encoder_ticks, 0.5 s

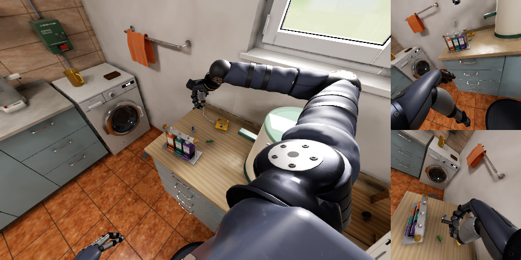R joints 58 88 -60 114 63 -61 46, 492 -448 356, -1 1 -100, 97 -24 -1, 16, tips 14 31 124, 24 61 125, 6 62 125, -10 43 56, -22 42 50. L joints -21 14 -1 125 53 -79 -33, 304 120 145, -18 -29 -94, -66 74 -10, 96, tips 15 12 123, 21 -106 124, 4 -106 125, -13 -107 122, -28 -104 102. Torso joints 927. Base. Head -44 47. Camera 108 -55 778, 49 -47 -73, -69 -72 0
2711,3048,1363,3343,2765,1349,2575,16,14,31,124,24,61,125,6,62,125,-10,43,56,-22,42,50,1814,2212,2038,3471,2652,1152,1676,96,15,12,123,21,-106,124,4,-106,125,-13,-107,122,-28,-104,102,927,0,0,2048,1548,2583

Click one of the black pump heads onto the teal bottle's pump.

2624,2861,1307,3230,2608,1458,2575,2,16,49,118,22,54,122,6,52,121,-10,43,56,-22,42,50,1813,2212,2038,3472,2653,1153,1675,96,15,12,123,21,-106,124,4,-106,125,-13,-107,122,-28,-104,102,927,0,0,2048,1549,2583
